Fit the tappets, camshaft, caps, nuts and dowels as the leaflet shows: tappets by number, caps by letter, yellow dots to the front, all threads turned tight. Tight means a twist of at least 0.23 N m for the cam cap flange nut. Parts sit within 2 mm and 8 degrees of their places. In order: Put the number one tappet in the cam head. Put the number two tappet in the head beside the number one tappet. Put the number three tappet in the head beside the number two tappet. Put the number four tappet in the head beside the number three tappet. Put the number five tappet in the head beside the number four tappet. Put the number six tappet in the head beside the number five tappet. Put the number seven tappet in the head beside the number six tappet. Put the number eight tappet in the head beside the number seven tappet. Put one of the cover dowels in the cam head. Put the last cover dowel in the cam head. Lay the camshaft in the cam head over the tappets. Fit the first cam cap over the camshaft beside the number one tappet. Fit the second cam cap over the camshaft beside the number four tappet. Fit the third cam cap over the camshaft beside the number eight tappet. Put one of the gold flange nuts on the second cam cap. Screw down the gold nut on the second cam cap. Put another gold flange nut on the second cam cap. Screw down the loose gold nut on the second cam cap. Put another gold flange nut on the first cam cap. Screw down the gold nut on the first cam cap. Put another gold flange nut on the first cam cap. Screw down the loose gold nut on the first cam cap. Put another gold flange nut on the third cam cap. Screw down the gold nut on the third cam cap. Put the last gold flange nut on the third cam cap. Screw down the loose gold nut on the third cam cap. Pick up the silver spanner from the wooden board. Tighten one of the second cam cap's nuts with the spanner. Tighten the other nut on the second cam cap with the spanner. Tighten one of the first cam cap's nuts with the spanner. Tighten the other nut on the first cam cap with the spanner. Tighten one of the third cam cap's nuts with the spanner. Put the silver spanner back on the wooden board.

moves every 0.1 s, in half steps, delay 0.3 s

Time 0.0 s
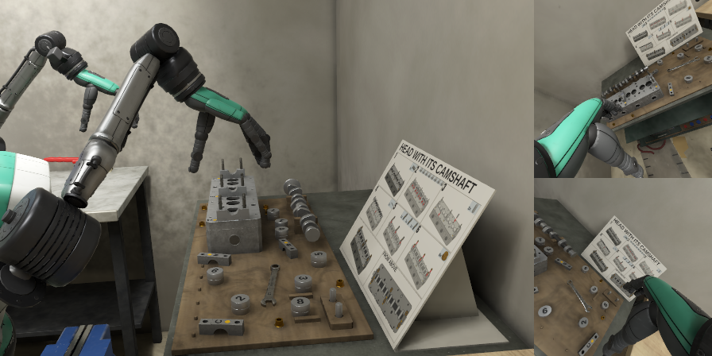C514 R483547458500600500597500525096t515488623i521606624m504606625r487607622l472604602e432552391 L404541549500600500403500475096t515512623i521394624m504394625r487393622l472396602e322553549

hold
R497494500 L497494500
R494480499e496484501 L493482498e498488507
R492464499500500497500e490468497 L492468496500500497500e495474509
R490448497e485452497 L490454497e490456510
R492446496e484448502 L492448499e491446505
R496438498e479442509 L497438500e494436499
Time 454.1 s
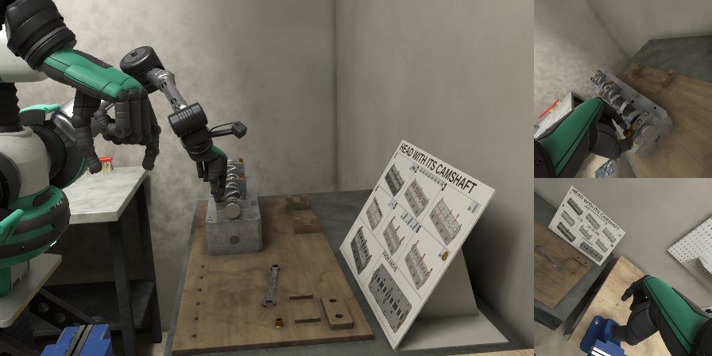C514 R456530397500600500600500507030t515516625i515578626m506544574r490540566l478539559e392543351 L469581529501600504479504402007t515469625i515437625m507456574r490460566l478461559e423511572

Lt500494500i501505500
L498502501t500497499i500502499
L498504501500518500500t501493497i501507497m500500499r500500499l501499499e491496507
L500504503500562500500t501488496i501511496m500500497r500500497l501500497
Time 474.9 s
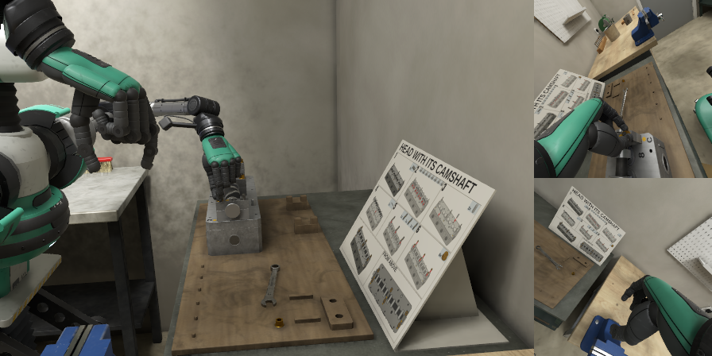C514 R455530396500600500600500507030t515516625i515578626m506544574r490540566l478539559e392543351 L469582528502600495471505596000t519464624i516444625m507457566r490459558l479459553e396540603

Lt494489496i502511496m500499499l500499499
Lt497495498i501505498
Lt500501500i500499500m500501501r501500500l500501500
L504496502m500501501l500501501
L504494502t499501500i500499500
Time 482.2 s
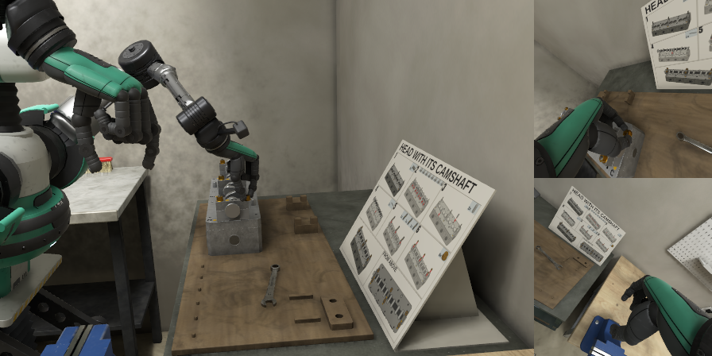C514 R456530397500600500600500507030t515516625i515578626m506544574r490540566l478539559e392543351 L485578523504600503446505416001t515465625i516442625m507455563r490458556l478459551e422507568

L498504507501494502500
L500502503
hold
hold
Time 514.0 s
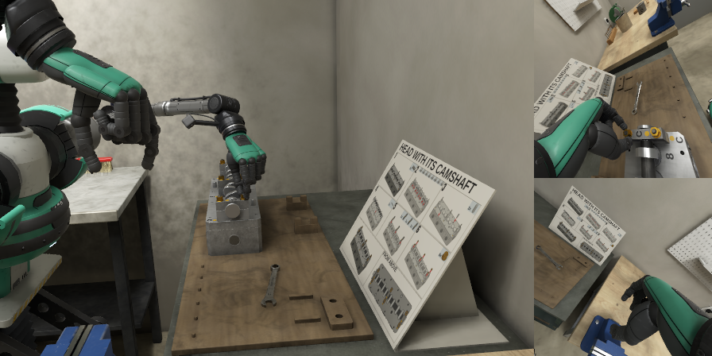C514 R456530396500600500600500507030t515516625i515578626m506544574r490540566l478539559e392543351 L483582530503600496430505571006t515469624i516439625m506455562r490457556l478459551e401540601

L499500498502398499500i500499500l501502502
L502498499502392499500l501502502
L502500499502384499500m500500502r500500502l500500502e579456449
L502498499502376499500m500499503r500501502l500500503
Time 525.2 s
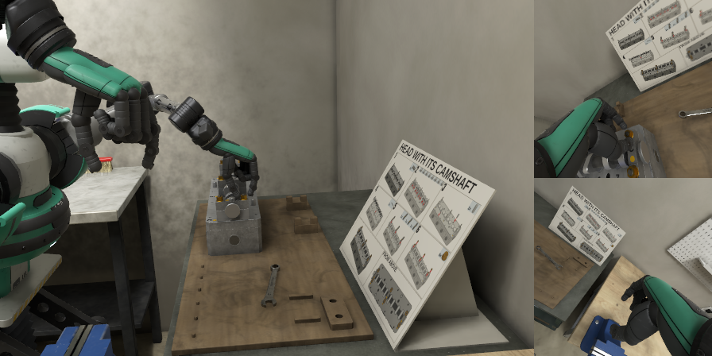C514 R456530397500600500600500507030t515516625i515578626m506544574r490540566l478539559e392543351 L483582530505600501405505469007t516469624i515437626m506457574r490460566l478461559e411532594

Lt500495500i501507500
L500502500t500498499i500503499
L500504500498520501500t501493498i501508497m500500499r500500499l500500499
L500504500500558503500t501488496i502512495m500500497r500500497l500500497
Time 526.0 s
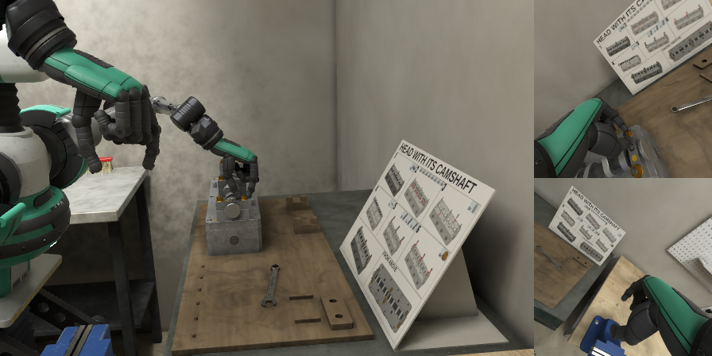C514 R456530396500600500600500507030t515516625i515578626m506544574r490540566l478539559e392543351 L483582529504600500400504502001t516465624i516443626m506456572r490460564l479461558e405536599

L500500500497598500500m500500497r500500497l500500498e500512503
L500502500497598500500m500500497r500499497l500500498
L502500499497592500500
L500500500497558500500t496489496m500500497r500499498l500499498
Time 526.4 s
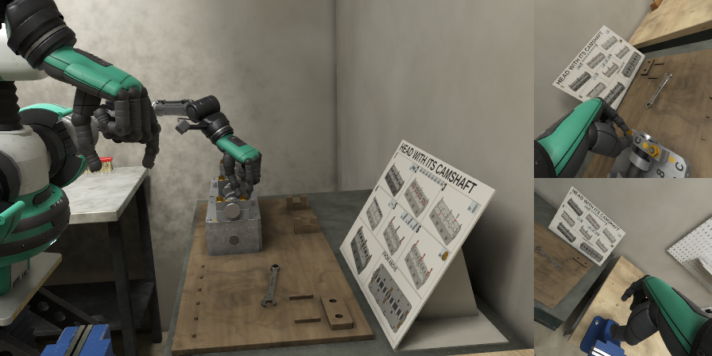C514 R456531396500600500600500507030t515516625i515578626m506544574r490540566l478539559e392543351 L483582530503600497425505566001t518465624i516441626m506456568r490460560l479460555e400540602

hold
L504498502500504500500t494488496m500500497r500499498
hold
Lt494489496m500499498r499499499l500499499
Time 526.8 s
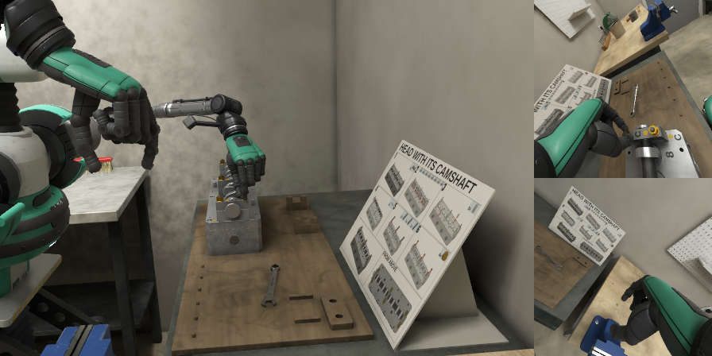C514 R456530396500600500600500507030t515516625i515578626m506544574r490540566l478539559e392543351 L483582529502600495459506591000t519465624i516443626m506456565r490459558l479460552e404542600

Lt496492498i502509497m500499500
Lt499498499i501503499m500500501r500500501l500500501
Lt500501500i500499500r501501500l500501501
L502496503i499499500
L501494502t499501500i499498500
L501482502t499502500i499498500
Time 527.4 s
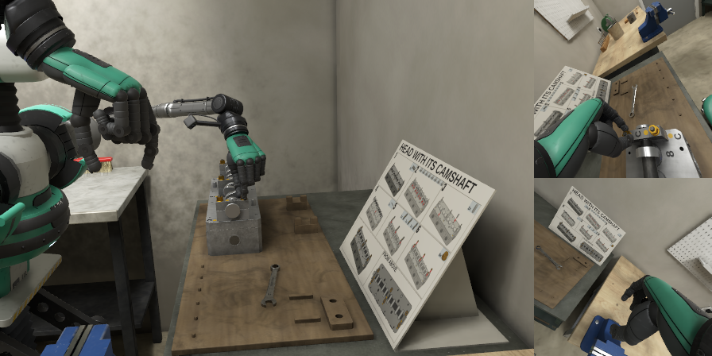C514 R456530396500600500600500507030t515516625i515578626m506544574r490540566l478539559e392543351 L483582529502600495460506591002t519466624i516443626m506455564r490458557l478459552e405542600

L500470500t498505499i499494499m500500502r500500502l501500501
L500458500t497504500r499501505e502480499
L499452498t497502500m500503505r499501505l501501505
L500452500m500502505
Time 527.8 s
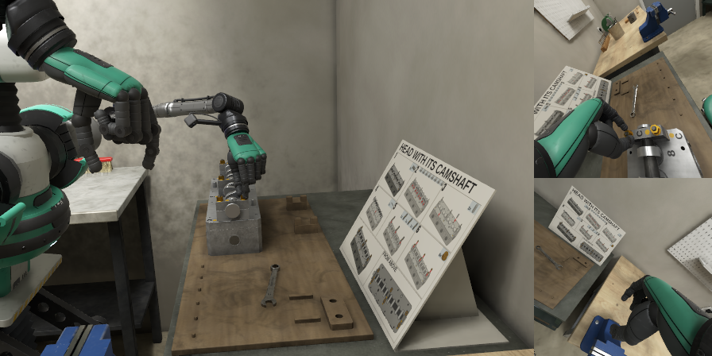C514 R456530397500600500600500507030t515516625i515578626m506544574r490540566l478539559e392543351 L483579530502600495459506591007t519469624i515439626m506456565r491459557l478460552e405541599

L500458500t499499500m500501504r500500502l500500503
L498470501m500500502r500500502l500500502
L498480501t499500500m500500502r500500502l500500502
Lm500500502r500500502
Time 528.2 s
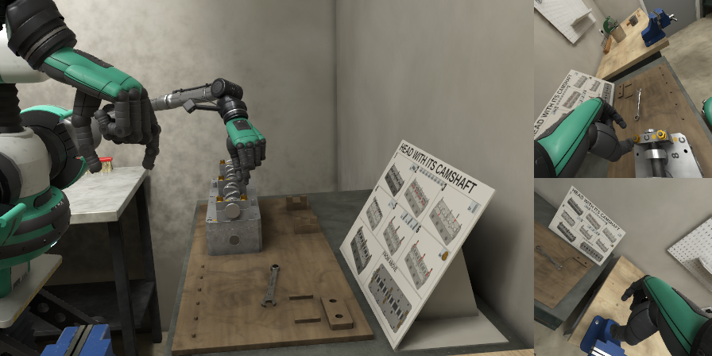C514 R456530396500600500600500507030t515516625i515578626m506544574r490540566l478539559e392543351 L483571530502600495459506591010t516471624i515435625m506458570r490460562l479461557e406537599

Lr500500502l500500501
Lm500499502
hold
hold
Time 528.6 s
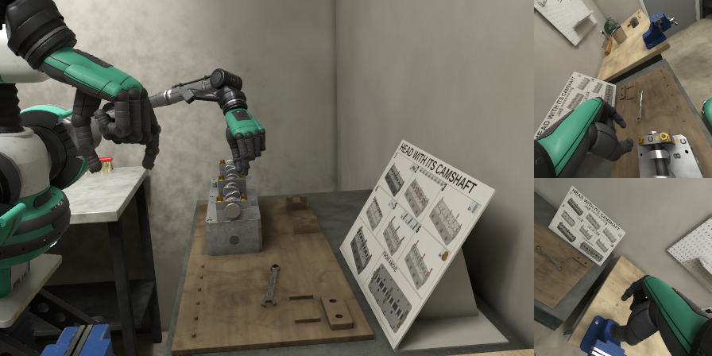C514 R456530397500600500600500507030t515516625i515578626m506544574r490540566l478539559e392543351 L483567530502600495459506591010t515471624i515435625m507458572r490460565l479461559e406537598

Lt500505501i500494502
Lt499518502i499480502
Lt500531501i500469500
Lt501532498i501469497m500499501
Lt501523496i501480496
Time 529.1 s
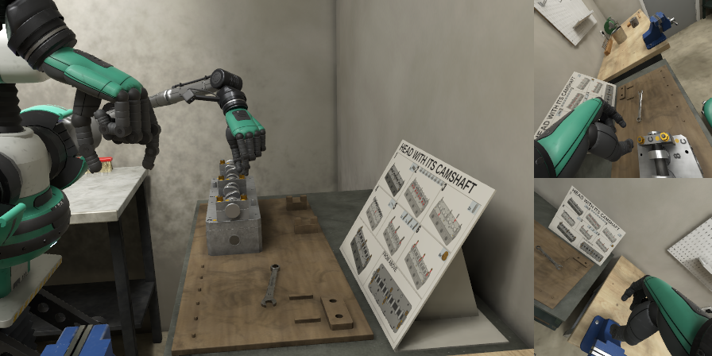C514 R456530396500600500600500507030t515516625i515578626m506544574r490540566l478539559e392543351 L483567530502600495459506591029t515483626i514420627m507457573r490460566l478461559e406537598

Lt500512497
hold
Li500497499
hold
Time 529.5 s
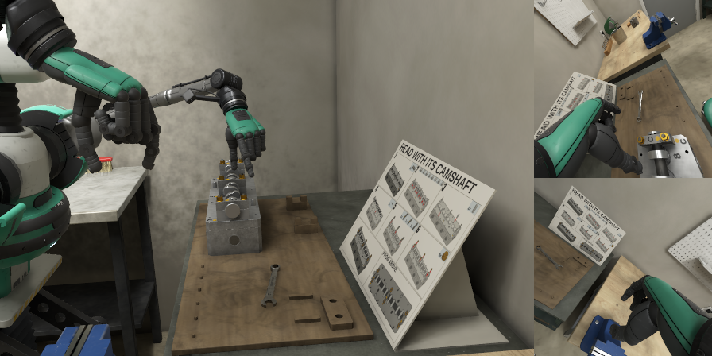C514 R456530396500600500600500507030t515516625i515578626m506544574r490540566l478539559e392543351 L483567530502600495459506591069t515511623i515398625m507456574r490460566l478461559e406537598

hold
L505508484500490500500t500497501i500504501
L510522467500480500500t500491501i500510501
L514542446503468500500t500489501i500512500
L520558431503458500500t500488500i500508498
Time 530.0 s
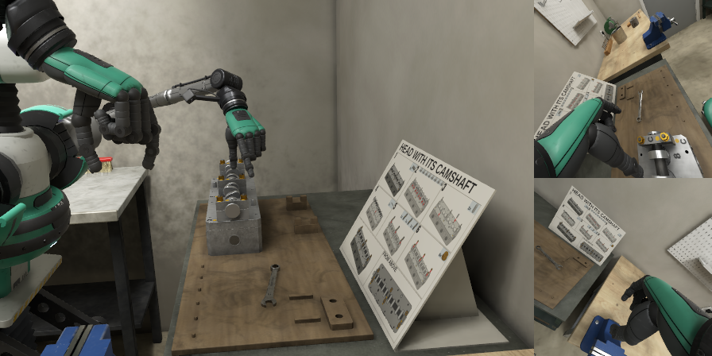C514 R456530397500600500600500507030t515516625i515578626m506544574r490540566l478539559e392543351 L483567530502600495459506591071t515512623i515397624m507456574r490460566l478461559e406537598

L525570418503450500500t500490497i500509490e540484474
L525578412501444502500t500489491i501511483e553478461
L526580409501442502500t501488483i501510485e565474447
L526582409503442500500t501491486i501509492
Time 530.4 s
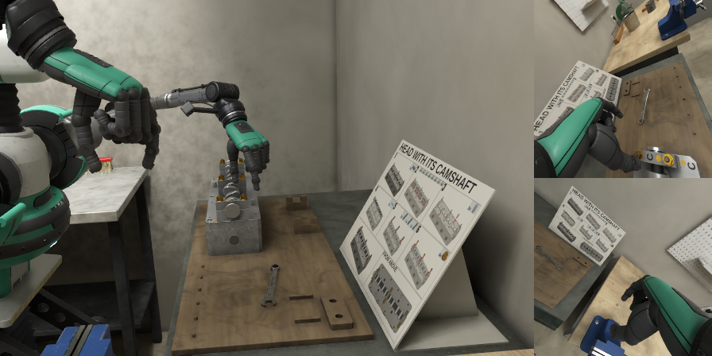C514 R456530397500600500600500507030t515516625i515578626m506544574r490540566l478539559e392543351 L487579516502600497434503575047t515497624i515413623m507456574r490460566l478461559e412535595

L527580408502444499500t501490491i501510498
L528578410502444499500t500490497i501511500
L525572418500448500500t501489499i501505500
L520562428500456500500t500496500i500501500
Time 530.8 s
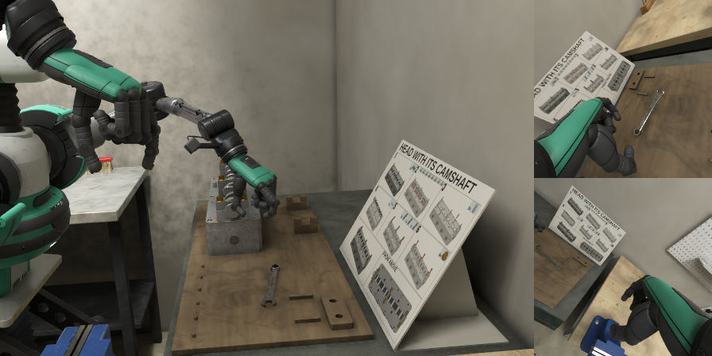C514 R456530397500600500600500507030t515516625i515578626m506544574r490540566l478539559e392543351 L492595498500600499410501544026t517483607i517428608m507456574r490460566l478461559e426532581

L514544449502468499500t500502500i500502499m500500499r500500499
L508528468502480499500t500503500i500502500m499500500r500500501
L505512486500490500500t500498500r500500501e512502473
L502504496500496500500t500496500
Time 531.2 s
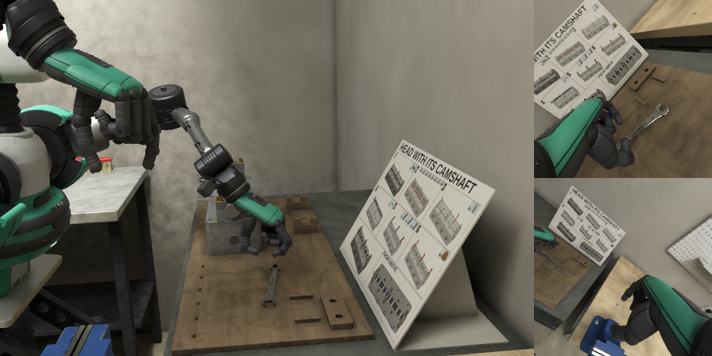C514 R456530396500600500600500507030t515516625i515578626m506544574r490540566l478539559e392543351 L496607484499600499402499518014t517474607i517433608m507456574r490460566l478461559e439536563

Lt500495500
L500500500t500499499i500503499m500500499r500500499
Lt500499500i500501500m501500500r500499500
Lt500499499i500502499
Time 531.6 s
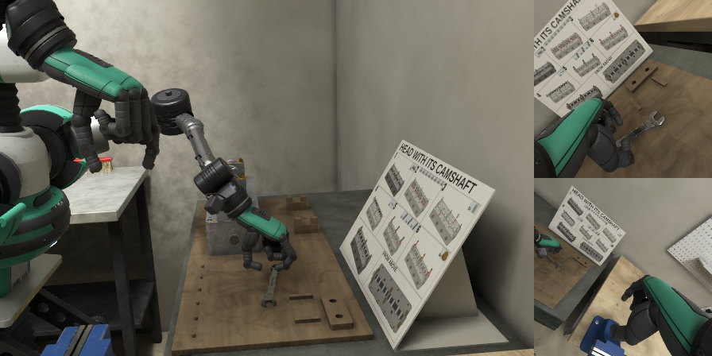C514 R456530397500600500600500507030t515516625i515578626m506544574r490540566l478539559e392543351 L497610481499600500401499511013t517473607i517435608m506456574r490460566l478461559e440536560

Lt501499500i500499500m500500501
hold
L500502500
L502514499499498498500
L500528497499496498500
L500536497500496500500
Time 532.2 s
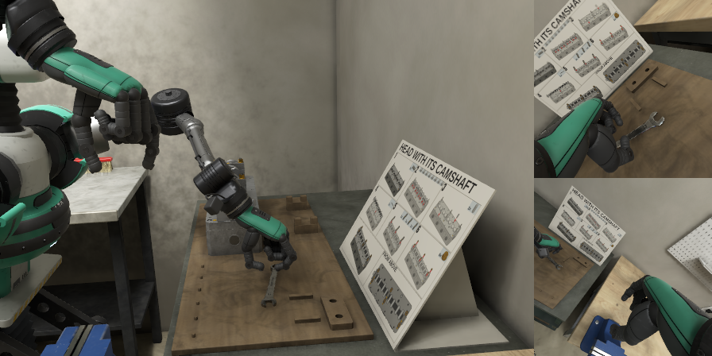C514 R456530396500600500600500507030t515516625i515578626m506544574r490540566l478539559e392543351 L497610481499600500401499511010t518471606i518435607m506457574r490459566l478461559e440536560

L503536498500496500500
L500532497
L499524498
L498514501
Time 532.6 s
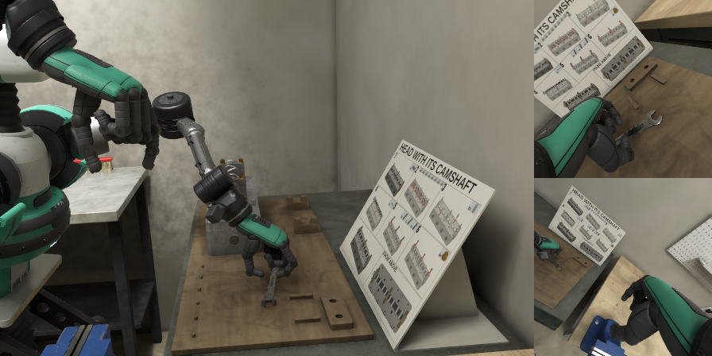C514 R456530396500600500600500507030t515516625i515578626m506544574r490540566l478539559e392543351 L497615481500600500400500509010t518471606i518435608m506457574r490459566l478461559e442540558

L501508502
L501504502
L500504500
hold
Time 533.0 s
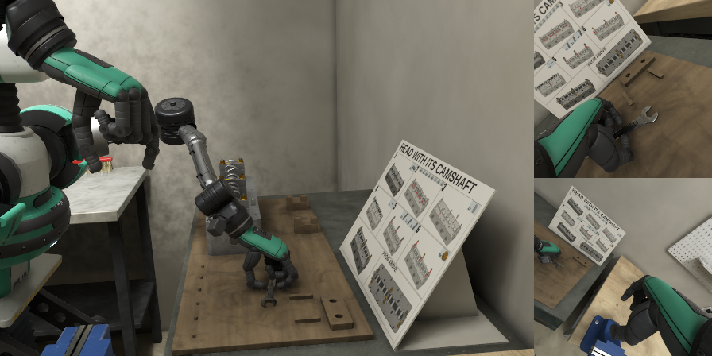C514 R456530396500600500600500507030t515516625i515578626m506544574r490540566l478539559e392543351 L497620481500600499400500508010t518471606i518435608m506457574r490459566l478461559e442542558

hold
Lt499500500
hold
Li499499501
Lt500500501
Lt500498500i500502501
Lt500495500i500504501
hold
Li500505500
Lt500503500i500505500
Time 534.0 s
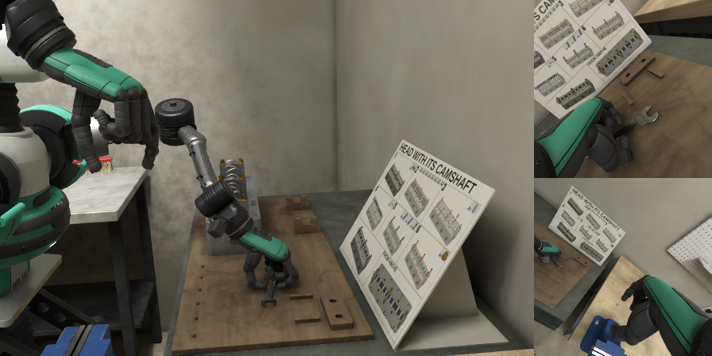C514 R456530396500600500600500507030t515516625i515578626m506544574r490540566l478539559e392543351 L497620481500600499400500508009t517470606i518436608m506457574r490459566l478461559e442542558

Li500505500
Li500505500
Lt500501500i500501500
Lt500497499i500502499m500500499r500500499
